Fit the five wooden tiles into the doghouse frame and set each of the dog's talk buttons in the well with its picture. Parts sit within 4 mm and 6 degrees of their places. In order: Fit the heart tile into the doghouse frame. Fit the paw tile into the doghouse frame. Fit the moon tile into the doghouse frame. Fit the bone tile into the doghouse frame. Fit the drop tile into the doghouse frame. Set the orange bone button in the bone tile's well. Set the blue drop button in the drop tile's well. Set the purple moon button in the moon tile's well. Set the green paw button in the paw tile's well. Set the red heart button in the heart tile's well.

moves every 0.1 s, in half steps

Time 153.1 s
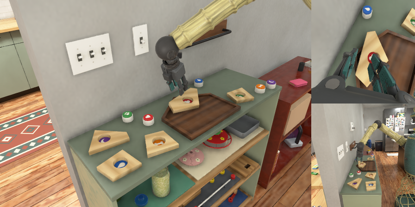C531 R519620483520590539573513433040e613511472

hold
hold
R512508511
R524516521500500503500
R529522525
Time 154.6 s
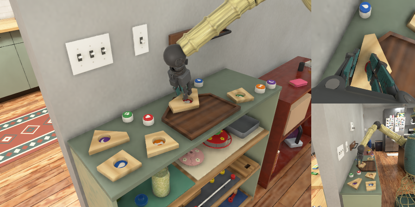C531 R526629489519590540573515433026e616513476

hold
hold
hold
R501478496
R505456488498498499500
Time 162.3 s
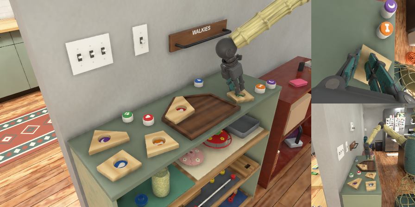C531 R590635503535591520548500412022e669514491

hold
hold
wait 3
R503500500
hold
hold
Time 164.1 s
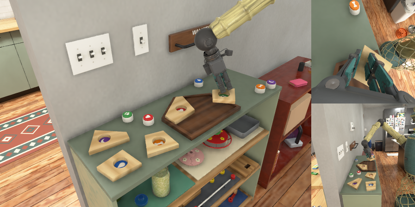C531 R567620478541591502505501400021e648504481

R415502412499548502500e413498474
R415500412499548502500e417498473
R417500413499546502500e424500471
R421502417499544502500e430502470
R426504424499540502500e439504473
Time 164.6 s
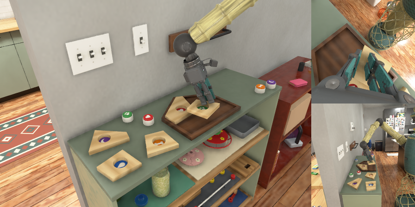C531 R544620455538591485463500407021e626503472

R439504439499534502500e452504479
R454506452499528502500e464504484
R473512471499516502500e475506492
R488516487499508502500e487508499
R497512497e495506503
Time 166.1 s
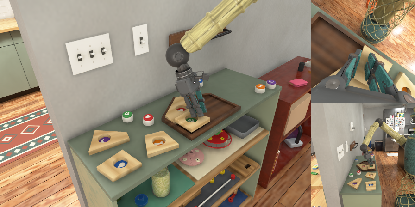C531 R536627446533592480447500415021e615505468

R500508503
R498506506
R498508506
R499512502e499510510
R500512497
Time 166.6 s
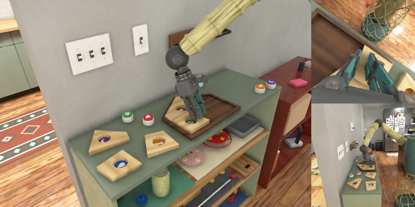C531 R535630447533592480447500415021e614507469

R500510497
R500508497
R500506497
hold
hold
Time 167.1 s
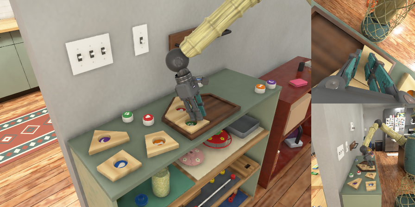C531 R535632446533592480447500415021e613508470

R498500499500500500514
hold
hold
hold
hold
Re511518521
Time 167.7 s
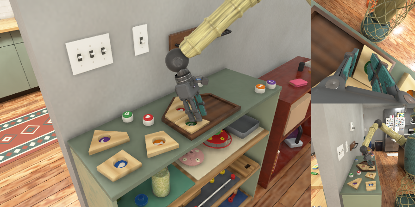C531 R535632446533592480447500415036e613508470

R501500498e520534541
Re521542548
R500500500e520544547
Re518548546
R498490499e518534534
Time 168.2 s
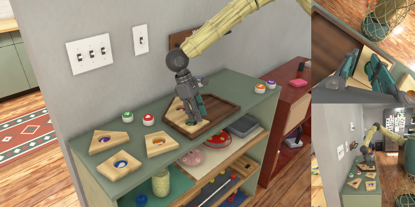C531 R535632446533592480447500415036e618519482

R500470500e518506513
R488450495500508500500e512484495
R465436485500524500500e502476483
R442446478500544500500e486478477
R423474472500558500500e469488475
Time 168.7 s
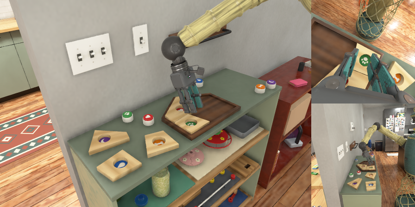C531 R528620444528592474432500426036e619516480

R412496467498566499500e456498474
R409504467498570499500e454500473
R409504467499570502500e459496471
R409504467499570502500e460492467
R409504467499570502500e459488461
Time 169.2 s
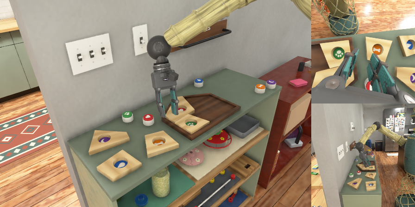C531 R504619435508592461402501482036e607515472

R407506469500570503500e459486456
R407504469500570503500e457482449
R407504469500570503500e452478439
R407504469500570503500e450476429
R409504470500570503500
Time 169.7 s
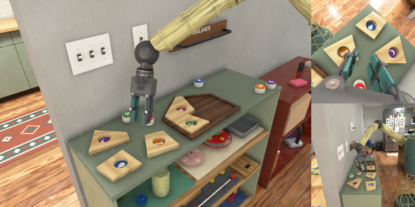C531 R478620427482592464411500546036e594510456

R412504470500568503500
R418504473502564501500e446482404
R428504476502556501500e452492418
R441506482500546503500
R458510487500532503500
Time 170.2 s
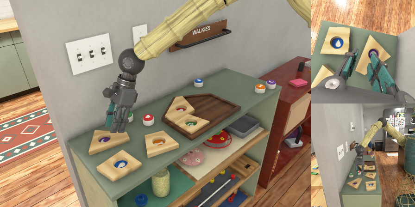C531 R457622420465591479448500586036e580507433

R477516493502518501500
R491516498502508501500
hold
R503502500
R501500498
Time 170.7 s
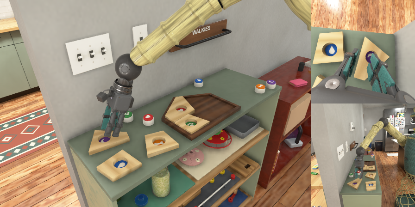C531 R454624419463591482456500590036e577508428

hold
R493504496
R481512491
R469522486
R465530485
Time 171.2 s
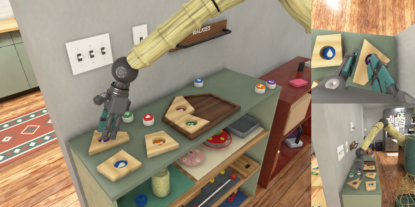C531 R450627417463591482456500590036e574511427

R472534486500498500500
R485532492
R496524499
R500514500
R501506498
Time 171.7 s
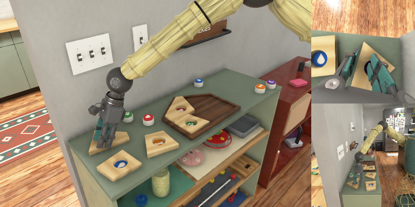C531 R446634415463591482455500589036e569517426

hold
hold
R500498500500500500477
hold
R500500500
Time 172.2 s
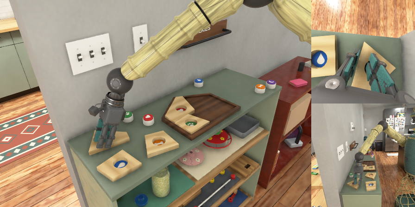C531 R446634415463591482455500589022e569517426

hold
hold
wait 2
R500480500
R503458503e517478502
R522436514502498501500e535460512
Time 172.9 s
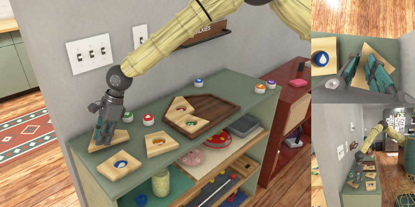C531 R446630416463591482455500589022e570515426

R546430527500496500500e553448525
R572448545500494500500e565450544
R591478557500492500500e572458561
R599496560498490499500e575468569
R600498562500490497500e575474566
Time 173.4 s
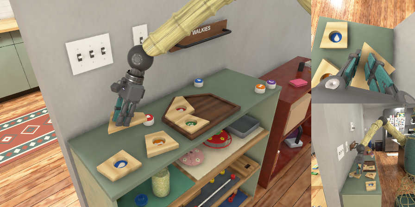C531 R466620428463591480450499587022e588502439

R600500562500490497500
R600500562500490500500
R602500563500490500500
R602500563500490497500e583488560
R599500560500490497500e584492558
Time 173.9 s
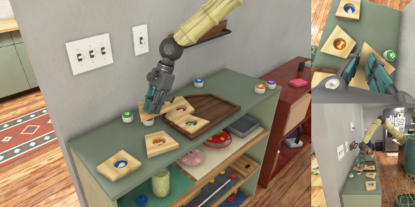C531 R494620445465591477442499582022e611497456

R600502562501490498500e587494555
R600500562501492498500e590498552
R600498562500492497500e592500547
R600500562500490497500
R597502562500490500500
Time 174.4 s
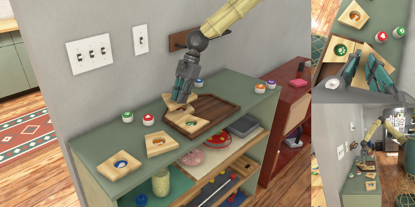C531 R518620460468591474436499577022e636496470

R593500558500490500500
R585502551500492497500e580510530
R568504544501494498500e564510524
R553508534501494498500e548510518
R531512519
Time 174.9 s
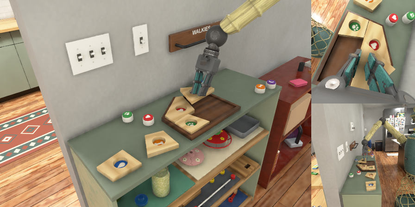C531 R542621475470591472430499572022e657499478

R513514509
R503510503
hold
hold
hold
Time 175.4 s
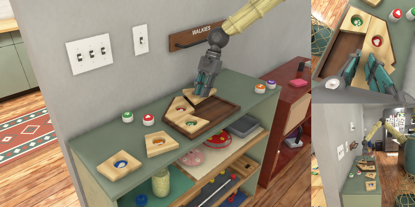C531 R544623476470591472430499571022e657500479

R502506501
R505514504
R505518504
R502518501
R500514500
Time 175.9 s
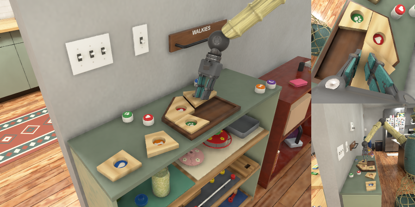C531 R545627477470591472430499571022e657502480

R498512499
R498508496
R498506493
R498506493
R500510497
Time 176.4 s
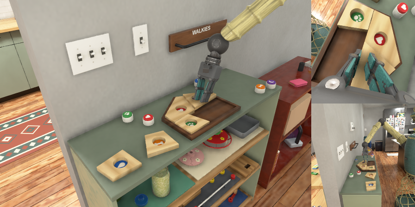C531 R544630476470591472430499571022e655502480

R500512500
R500512503
R500508503
R500506500
R500502500
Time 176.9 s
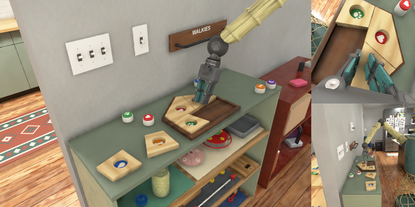C531 R544632476470591472430499571022e654503481

hold
hold
R500502500500500500514
hold
hold
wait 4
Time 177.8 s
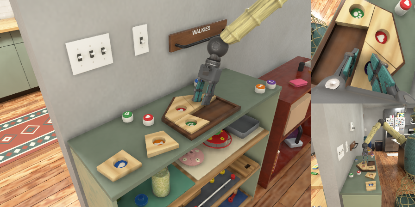C531 R544633476470591472430499571036e653504481

hold
R498488499e510500501
R498468499
R489448488500502500506
R469436465500508500500
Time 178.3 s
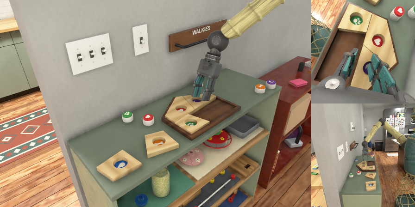C531 R543625474470591472431499572042e656501479

R447448442500514500500
R429476424500520500500e430460446
R420498416500522500500e411466440
R418506414500522500500e405470432
R419504413500524500500e403474425
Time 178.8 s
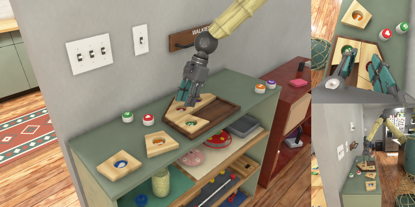C531 R522620453466591479446499584042e636490463

R418502412500524500500e406476419
R421504414500522500500
R426506421499522502500
R435506432500518503500
R448508447502514501500
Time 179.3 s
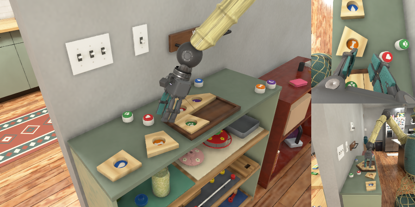C531 R504621433462591485462500593042e612485440

R465512464500510500500
R482516481499506502500
R495514493
hold
R498500499
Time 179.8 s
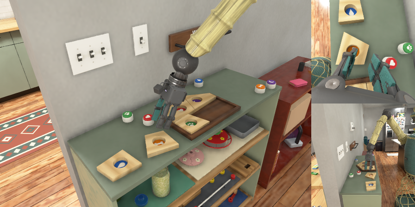C531 R499625428461591487467500595042e606486434

hold
R500500500
R494504498
R478510491
R464520487e466520496
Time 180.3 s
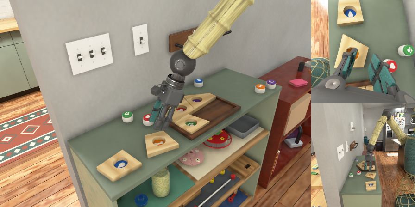C531 R497625427461591487467500594042e603487433

R459530486e459528496
R470534489e463526497
R486532495e472520502
R496524499e485514505
R500514500e493508505
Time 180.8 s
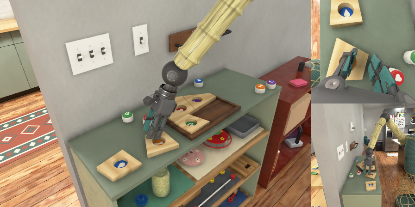C531 R490634425461591487467500594042e595493433

Re499502502
hold
R501500498
R500500500500500500477
R500500500
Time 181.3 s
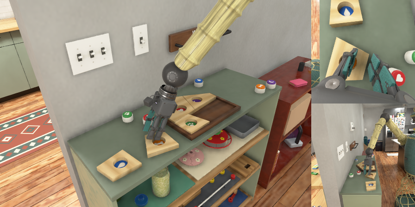C531 R490634425461591487467500594041e594494433

hold
hold
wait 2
R500478500
R503454500500496500500
R513434503500480500500
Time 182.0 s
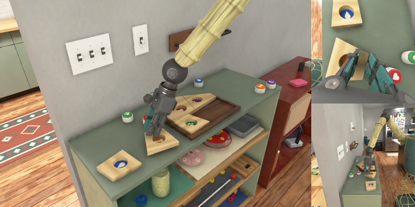C531 R490630425461591486466500594027e597491433

R523430507500464500500e564490564
R535454515498446499500e563516601
R541484517498434499500e554544620
R544500517498430499500e546558618
R545502516498430499500e538560602
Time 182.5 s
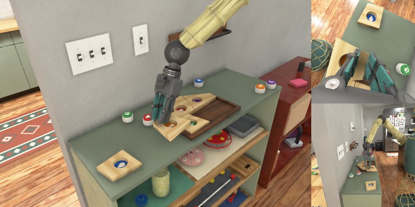C531 R500620429473591470425499566027e612497457

R546500514499430499500e531560589
R545500516499430499500
R544500517499430499500
R545500516499428499500
R546502517498428499500e504544541
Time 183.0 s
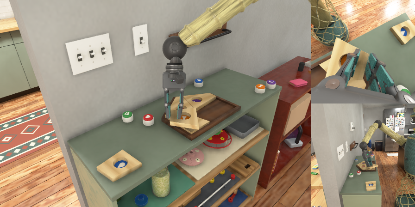C531 R511620433495591460401500512027e618510475

R545502518500430500500e502540534
R545502518500430500500e497532524
R546500517500430497500e495526517
R544500517500430497500e495520512
R544502517501428498500e495516509
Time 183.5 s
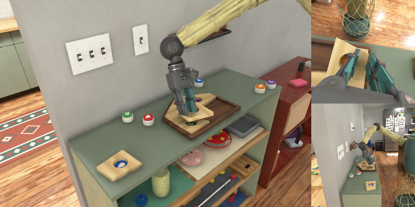C531 R525620438523591466418500443027e619518482

R545500518501428498500e498510506
R545500518501430498500e500506506
R545502518501430498500e503504505
R545500518501430498500e507502504
R544500520500430497500e512500505
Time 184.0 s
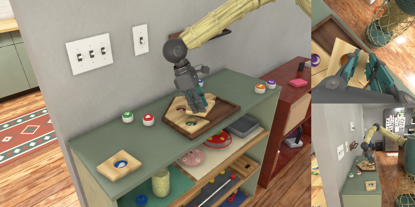C531 R537620444539592488470500404027e620520484

R544500520501428498500e516498506
R542500519500428500500e520496507
R544500517500430500500e527496508
R541500517501436498500e530496511
R536500516501442498500e530498511
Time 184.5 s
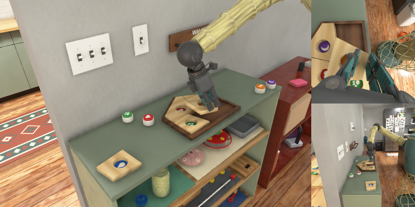C531 R549620449538591515535501406027e627520486

R529502512500450500500
R523506510500460500500
R513510506500476500500
R506514502500490500500
R501510498
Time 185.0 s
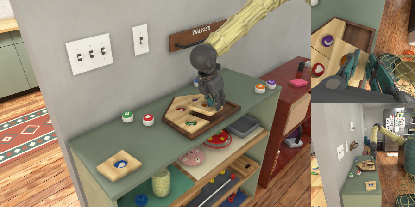C531 R554623452531591526563501422027e632520488

hold
hold
R500500500
hold
hold
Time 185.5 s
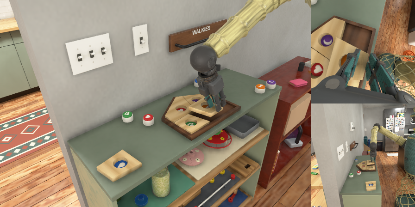C531 R554623452531591526562501422027e632520488

R501506498
R503514500502500501500e496510505
R500518500e493510505
R500516500e493508502
R501514498e493508502
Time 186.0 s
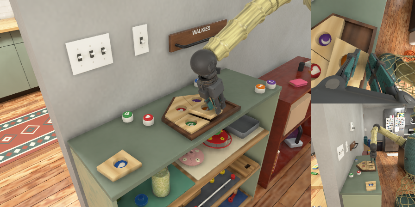C531 R554627452531591526562501422027e631522489

R500512497e493508502
R496510499
R492506501
R494506500
R497510500
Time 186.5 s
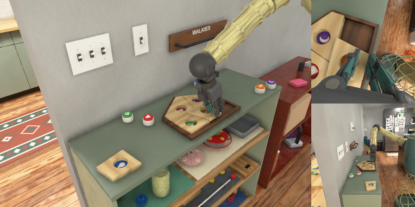C531 R554630452531591526562501422027e629523489

R500512500502500501500
R500512500
R498508499
R498506499
hold
hold
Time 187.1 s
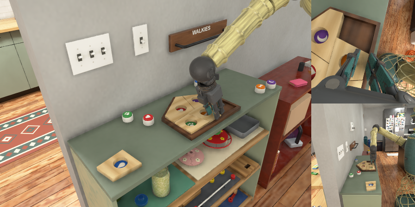C531 R554632452531591527562502422027e628524489

R500504500500500500515
hold
hold
hold
R500486497
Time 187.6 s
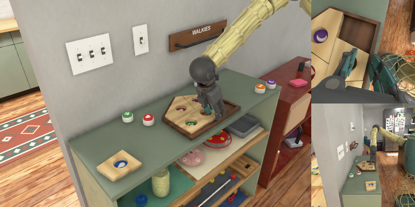C531 R554633452531591527562502422042e628524489

R500466497e513488498
R486448488500492500493e505482488
R461438471500476500500e483474474
R433448452501460499500e451478465
R410476436501446498500e422490458
